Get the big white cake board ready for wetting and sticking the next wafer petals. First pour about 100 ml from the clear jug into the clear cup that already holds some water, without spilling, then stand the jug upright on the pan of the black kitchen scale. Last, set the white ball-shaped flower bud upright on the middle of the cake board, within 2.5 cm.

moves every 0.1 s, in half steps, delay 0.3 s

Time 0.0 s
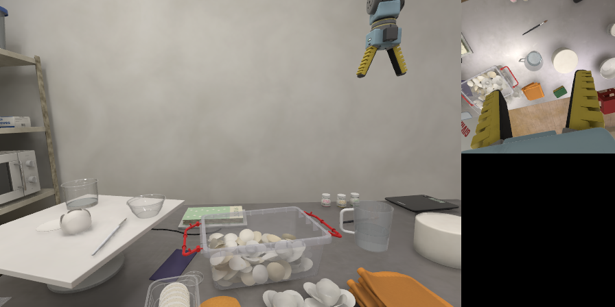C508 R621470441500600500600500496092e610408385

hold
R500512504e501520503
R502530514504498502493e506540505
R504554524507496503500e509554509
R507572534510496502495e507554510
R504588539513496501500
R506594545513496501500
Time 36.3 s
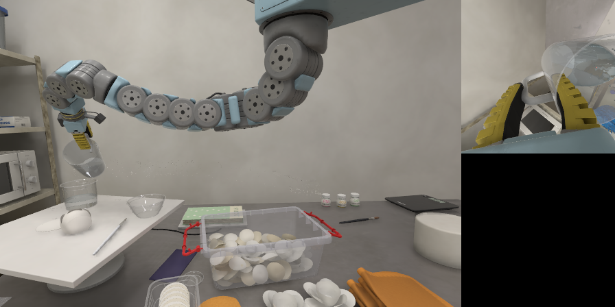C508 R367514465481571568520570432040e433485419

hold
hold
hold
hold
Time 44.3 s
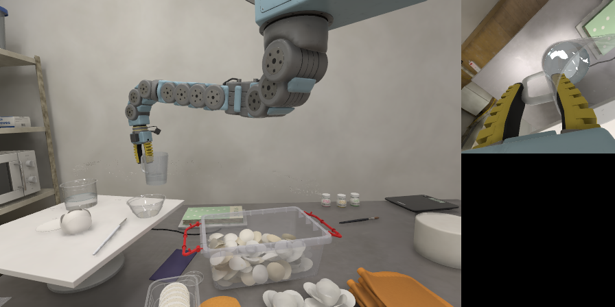C508 R407545511509599496590490458040e450472486

hold
R499498497
hold
hold
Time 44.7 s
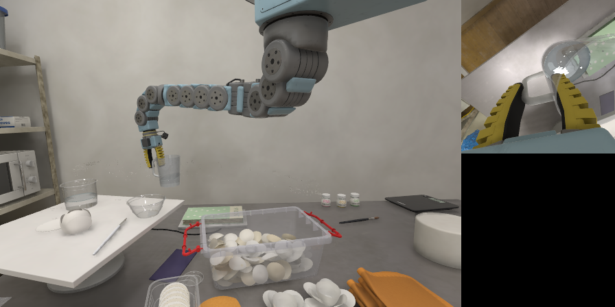C508 R413548514514599495593485466040e452474489

hold
hold
hold
R500498500499498497500
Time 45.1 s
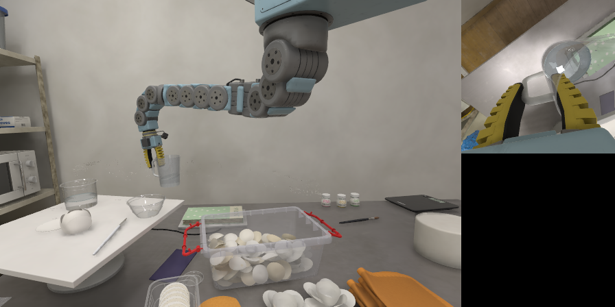C508 R413548514514599495593485466040e452474489

hold
hold
hold
hold
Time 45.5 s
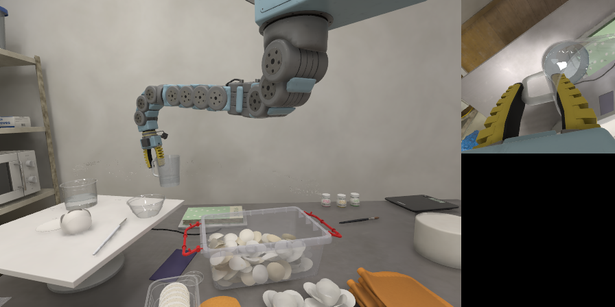C508 R413548514515599495593484467040e452474488

hold
hold
hold
hold
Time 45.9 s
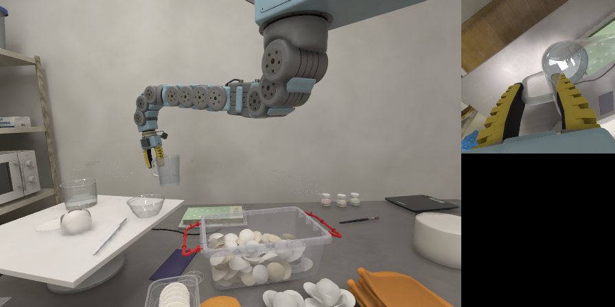C508 R413548514515599495593484467040e452474488

B499502495
B496504486
B493507475
B491510465
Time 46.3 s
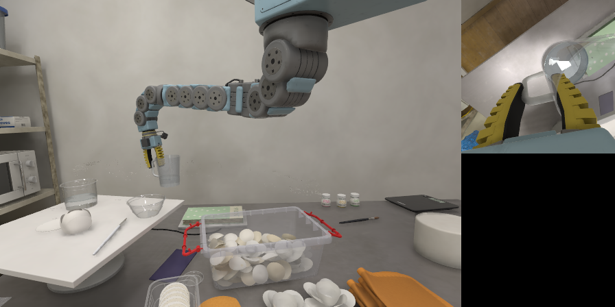C508 R414548514515599495593484466040e452474489

R500496500 B488512456
B485514448
B482515441
R501498498500500500500 B479516435
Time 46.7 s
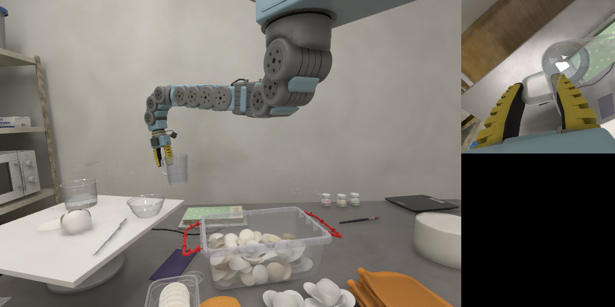C508 R427548523514599493589484457040e463474494

B476517429
R500498500 B474517425
B472516423
B470515421
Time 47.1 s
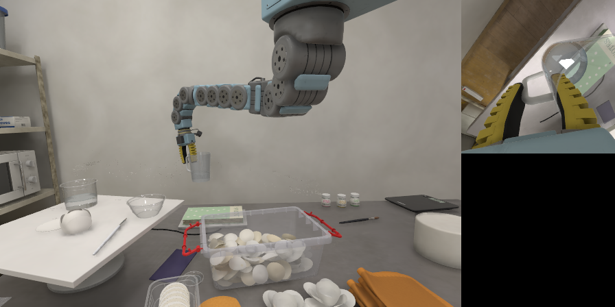C508 R453548534513599491580485442040e480474499

B469513421
B469510423
B470508426
B471507429
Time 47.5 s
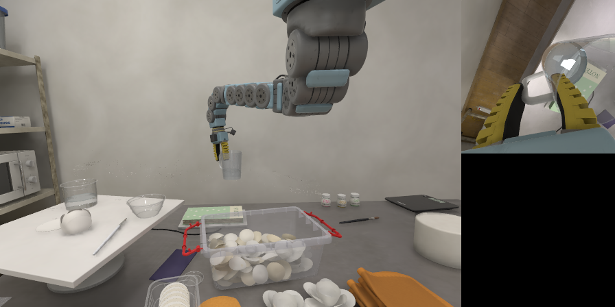C508 R500548541509599488562485423040e520474500

B473505434
B476502440
B480500448
B483500456
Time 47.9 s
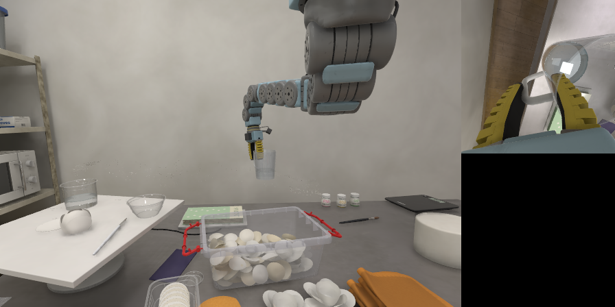C508 R541548537507599486544485411040e552474492

B487500465
B490500475
B494500485
hold
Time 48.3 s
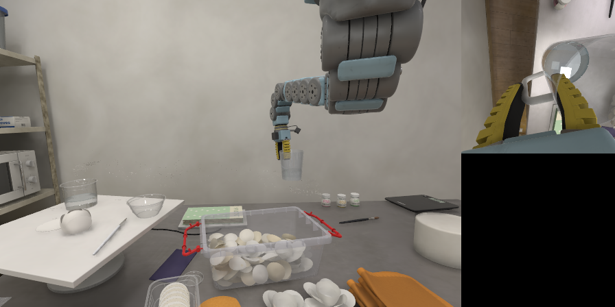C508 R566548531505599486532485407040e569474486

hold
hold
hold
hold
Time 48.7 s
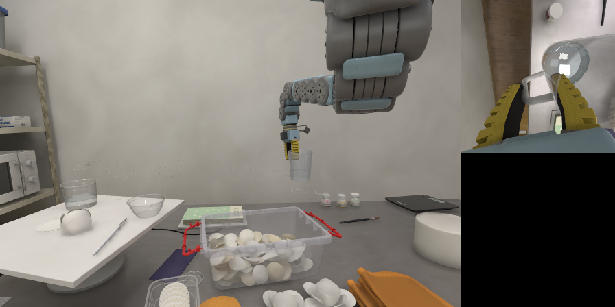C508 R573548528504599485529485405040e577474482

R522498501498492499500
R546498501498484499500
R573498498498476499500
R593498498498470499500
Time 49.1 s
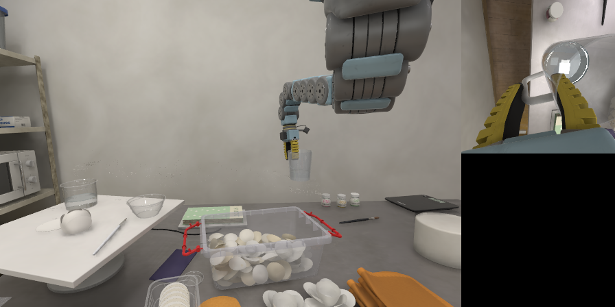C508 R575548529505599485531484406040e577474482

R606496498498466499500
R607496496499464502500
R608498494500464500500
R609498492498464499500
